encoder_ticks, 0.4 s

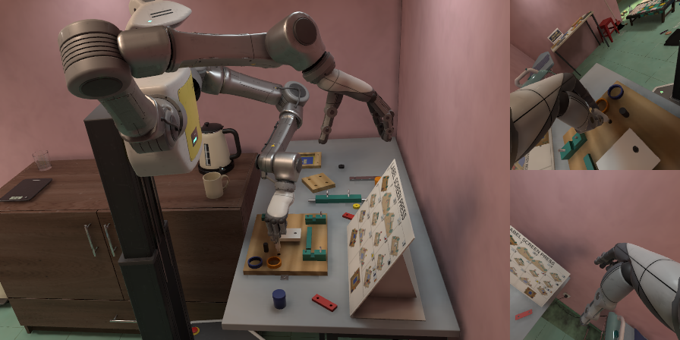R joints 2 128 11 123 103 -49 45, 535 -412 555, 0 0 -100, 100 0 0, 104, tips 9 -10 133, 25 112 135, 7 113 135, -11 113 131. L joints 64 28 -99 120 54 -38 1, 346 -95 88, 0 0 -100, 36 93 0, 3, tips 16 -37 134, 17 -64 135, 7 -49 68, -11 -46 60. Torso joints 908. Base. Camera 400 -1259 922, -7 89 -45, 99 3 -11
2067,3507,2168,3450,3221,1488,2556,104,9,-10,133,25,112,135,7,113,135,-11,113,131,2774,2369,918,3416,2659,1614,2057,3,16,-37,134,17,-64,135,7,-49,68,-11,-46,60,908,0,0,2048

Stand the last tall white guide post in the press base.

2067,3507,2168,3450,3220,1488,2555,104,9,-10,133,25,112,135,7,113,135,-11,113,131,2760,2370,913,3401,2656,1636,2038,0,17,-50,129,19,-52,131,7,-48,68,-11,-46,60,908,0,0,2048
